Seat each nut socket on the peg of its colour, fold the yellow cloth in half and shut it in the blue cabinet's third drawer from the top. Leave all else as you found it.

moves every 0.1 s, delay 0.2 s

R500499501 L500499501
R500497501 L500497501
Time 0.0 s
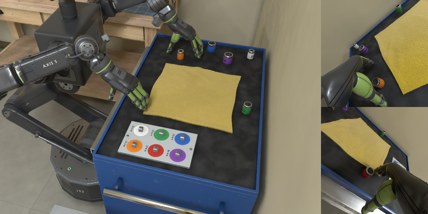C544 R475673436499600501597501478096t515488623i521606624m504606625r487607622l472604602e382638413 L523671501500600500403500523096t515512623i521394624m504394625r487393622l472396602e503643583

R500492501e500494500 L499492501e500493499
R499485501e500487499 L499485501e500485500
R500478501e500480499 L500479501e500479500
R500474502e500477501 L500475501e500477499
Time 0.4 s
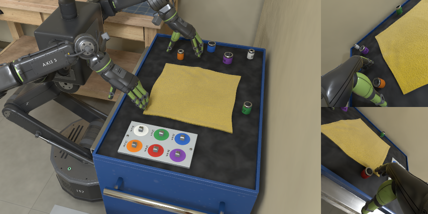C544 R475670436499600501597501478096t515488623i521606624m504606625r487607622l472604602e382635413 L523668501500600500403500523096t515512623i521394624m504394625r487393622l472396602e503639582

R500473502e500476501 L500473501e499477499
R499474501e500478501 L499474501e499477499
R499478501e500481500 L499478501e500479499
R500479501e500481499 L499480501e500480500
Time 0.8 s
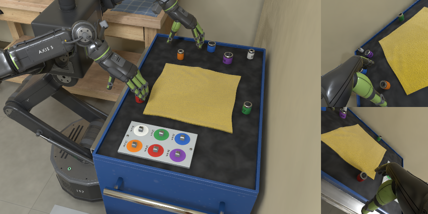C544 R475659436499600501597501478096t515488623i521606624m504606625r487607622l472604602e382625413 L524657501500600500403500523096t515512623i521394624m504394625r487393622l472396602e503629582

R500478501e500480500 L499479501e500479500
R500478501e500480500 L500478502e500479500
R499478502e500481500 L500478502e500480499
R499480502e500482499 L499480501e500481499
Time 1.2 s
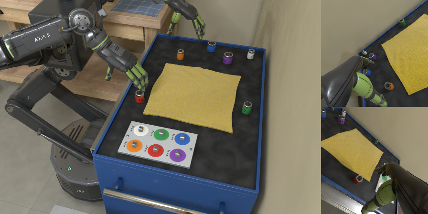C544 R475650436499600501597501478096t515488623i521606624m504606625r487607622l472604602e382616413 L523649501500600500403500523096t515512623i521394624m504394625r487393622l472396602e503620582

R499479501e500481499 L499480501e500480499
R499480501e500481499 L499480501e500480500
R500483501e500483498 L499483502e501481500
R500489502e500489498 L499490502e501488500
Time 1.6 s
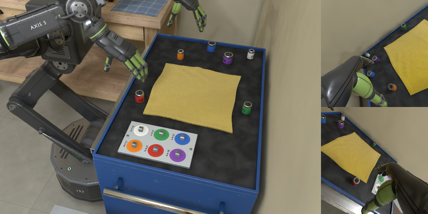C544 R475641436499600501597501478096t515488623i521606624m504606625r487607622l472604602e382608413 L523639501500600500403500523096t515512623i521394624m504394625r487393622l472396602e503612582

Re500496499
R499499501
L499498501
hold
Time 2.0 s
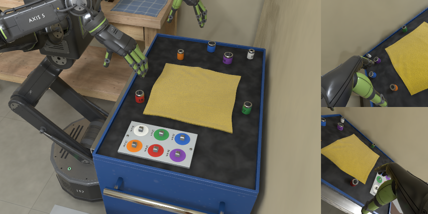C544 R475640436499600501597501478096t515488623i521606624m504606625r487607622l472604602e382605413 L524638501500600500403500523096t515512623i521394624m504394625r487393622l472396602e503609583

hold
R499498502
Li501500500r500507501l500501501
Li502500500m501500500r500533498l502518507
Lm502500500r502561474l505549500
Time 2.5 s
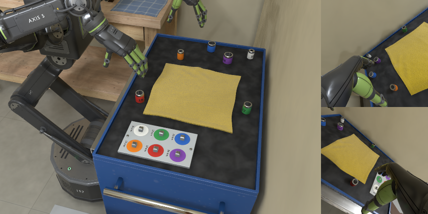C544 R475639436499600501597501478096t515488623i521606624m504606625r487607622l472604602e382605413 L524638501500600500403500523096t515512623i521394624m504394625r488395622l472396602e503609582

Li502500500r502553453l507561474
Lr504527453l505541452
Lr502506474l503514463
Lr500501492l500500482
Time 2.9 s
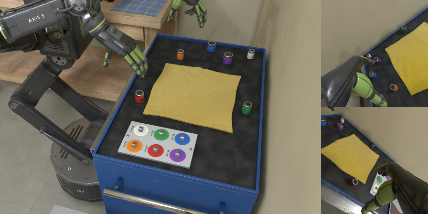C544 R475639436499600501597501478096t515488623i521606624m504606625r487607622l472604602e382605413 L524638501500600500403500523096t515512623i524395624m506394625r490459578l478462578e503609582

Lr500500495l500499494
hold
Ri501500500r500494501l500499500 Lr500500498
Ri502500500m501500500r500467498l502482507 Lr500500499
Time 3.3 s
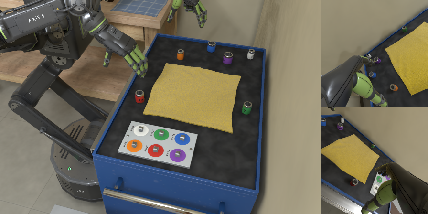C544 R475639436499600501597501478096t515488623i521606624m504606625r487607622l472604602e382605413 L524638501500600500403500523096t515512623i524395624m506394625r490460567l478461560e503609582

Rm502500500r502439474l505451500
Rm502500500r502447453l507439474
Ri501500500r504473453l505459452
Rl503486463
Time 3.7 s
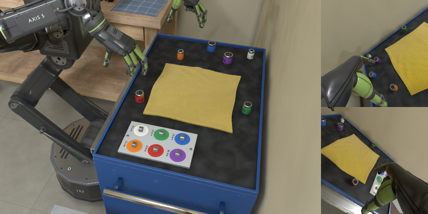C544 R475639436499600501597501478096t515488623i523606624m506606625r490542585l478543589e382605413 L524638501500600500403500523096t515512623i524395624m506394625r490460566l478461559e503609582

Rr500499492l500500483
Rr500500498
R499499501r500500498l500501497
R499499499r500500498
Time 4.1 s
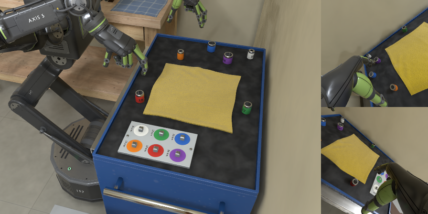C544 R475639436499600501597501478096t515488623i524605624m506606625r490540570l478538562e382605413 L524638501500600500403500523096t515512623i524395624m506394625r490460566l478461559e503609582

R499499495500501499500r500500498
R498500490501502498500r500500498
R498501486502503498500l501500500e494514496
R498503483502503498500
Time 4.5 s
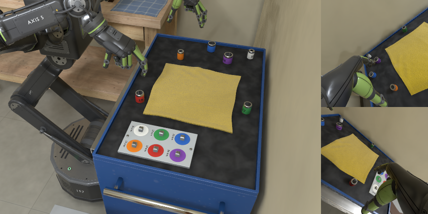C544 R475640433501600502597500476096t515488623i524605624m506606625r490540567l478539560e381608412 L524638501500600500403500523096t515512623i524395624m506394625r490460566l478461559e503609582

R499504482502503498500
R500507482503503498500e499526492
R502509482503503498500e501527492
R505512484503501499500e506527492
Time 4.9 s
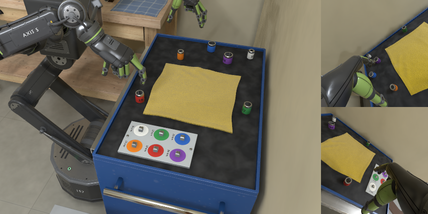C544 R475642425504600506596498472096t515488623i524605624m506606625r490540566l479539560e379617409 L523638501500600500403500523096t515512623i524395624m506394625r490460566l478461559e503609583

R508513487e511529491
R511513491501499500500e515528491
R513512494500498500500e517522493
R515511497499496501500e520519494
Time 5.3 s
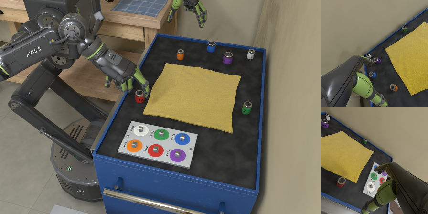C544 R479649419505599510596498472096t515488623i524605624m506606625r490540566l479539560e384629406 L524638501500600500403500523096t515512623i524395624m506394625r490460566l478461559e503609583

R517510501498496501500e523516495
R517508503497496501500e524513495
R517505504496496501500e522507497 Le500500499
R515503505496496502500e520503497
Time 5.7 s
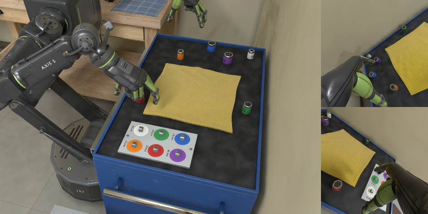C544 R486653419503600507597499477096t515488623i524605624m506606625r490540566l479539560e393636403 L524637501500600500403500523096t515512623i524395624m506394625r490460566l478461559e503609583

R514500505496496501500e519500499 Le499500499
R511500505496496501500e515499499
R507499504e511501500
R504499503498499501500e506500499
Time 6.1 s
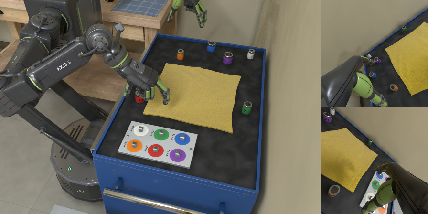C544 R492654420500600501599500484096t515488623i524605624m506606625r490540566l479539560e401637403 L524638501500600500403500523096t515512623i524395624m506394625r490460566l478461559e503609583

hold
hold
hold
hold
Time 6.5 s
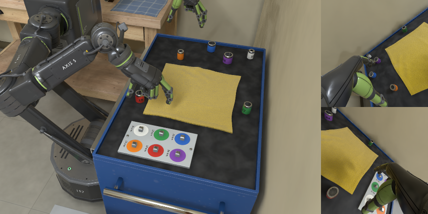C544 R493654420500600500599500484096t515488623i524605624m506606625r490540566l479539560e403636403 L523638501500600500403500523096t515512623i524395624m506394625r490460566l478461559e503608583

hold
hold
R499498502
R499497503
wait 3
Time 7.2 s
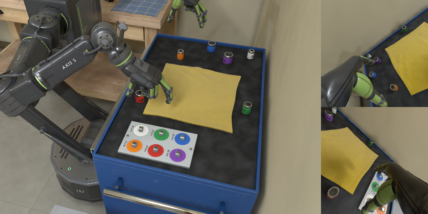C544 R493654421500600500599500484096t515488623i524605624m506606625r490540566l479539560e403636403 L524638501500600500403500523096t515512623i524395624m506394625r490460566l478461559e503608583

B500498500
B499492499
B498483497
B497474495
B496466494
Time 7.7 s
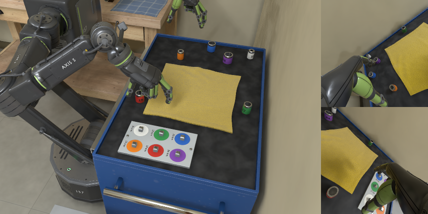C544 R492653418499600500599501484096t515488623i524605624m506606625r490540566l479539560e401636399 L523638499500600500403500523096t515512623i524395624m506394625r490460566l478461559e502608579

B495460493
B495454492
B494449491
B493445490
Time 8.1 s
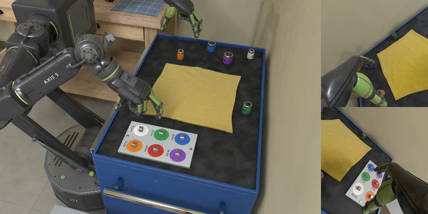C544 R483653400500600500598500482096t515488623i524605624m506606625r490540566l479539560e393636384 L516638480500600500403500525096t515512623i524395624m506394625r490460566l478461559e497608561

B493443490
B493441489
B493441489
B493442490
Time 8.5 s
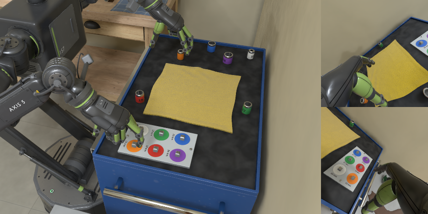C544 R470654374500600500598500479096t515488623i524605624m506606625r490540566l479539560e380636361 L505638453500600500404500528096t515512623i524395624m506394625r490460566l478461559e489608535

B494445491
B494449491
B495454491
B496460493
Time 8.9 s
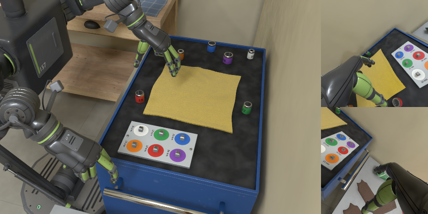C544 R457654350500600500597500476096t515488623i524605624m506606625r490540566l479539560e367637340 L495638428500600500405500531096t515512623i524395624m506394625r490460566l478461559e481608511

B496467494
B497475495
B498482497
B499491499
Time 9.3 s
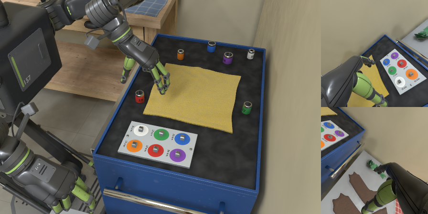C544 R449654335500600500597500474096t515488623i524605624m506606625r490540566l479539560e358637326 L488638412500600500406500533096t515512623i524395624m506394625r490460566l478461559e476608496

hold
hold
hold
hold
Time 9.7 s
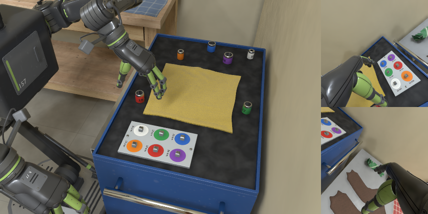C544 R448653334500600500597500474096t515488623i524605624m506606625r490540566l479539560e357637324 L487638411500600500406500533096t515512623i524395624m506394625r490460566l478461559e475608494

hold
hold
hold
hold
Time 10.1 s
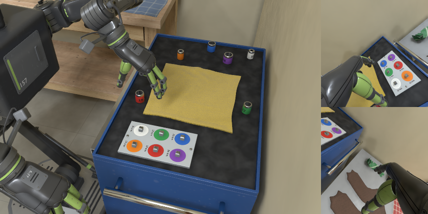C544 R448654333500600500597500474096t515488623i524605624m506606625r490540566l479539560e356636325 L486638410500600500406500533096t515512623i524395624m506394625r490460566l478461559e475608493

hold
L500499503t500499500i500501500m500501500
L507501509500499500500t500488501i500515501m500512500
L515503518500498500500i500515501
